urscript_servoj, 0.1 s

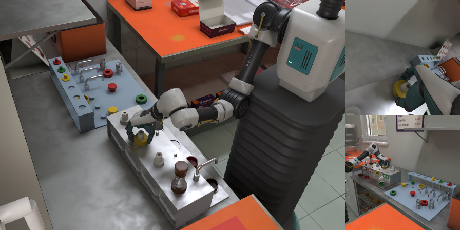R joints 27 -7 87 -38 -92 53, 533 -271 930, 0 1 -100, 51 -86 -1, 41, tips 13 19 124, 24 74 125, 7 76 125, -10 41 58, -21 40 53. Torso joints 395. Base. Camera 1085 408 1834, -54 -52 -67, -73 67 7
servoj([0.4753, -0.1215, 1.5104, -0.6600, -1.6056, 0.9294])
rq_move(147)
set_thumb([0.013, 0.019, 0.124])
set_index([0.024, 0.074, 0.125])
set_middle([0.007, 0.076, 0.125])
set_ring([-0.010, 0.041, 0.058])
set_little([-0.021, 0.040, 0.053])
set_torso([0.395])
set_base([0.000, 0.000, 0.0000])

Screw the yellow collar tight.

servoj([0.5248, -0.1373, 1.4154, -0.7416, -1.6915, 1.1424])
rq_move(189)
set_thumb([0.020, 0.064, 0.106])
set_index([0.021, 0.052, 0.119])
set_middle([0.005, 0.051, 0.116])
set_ring([-0.010, 0.041, 0.057])
set_little([-0.021, 0.041, 0.051])
set_base([0.000, 0.000, -0.0002])
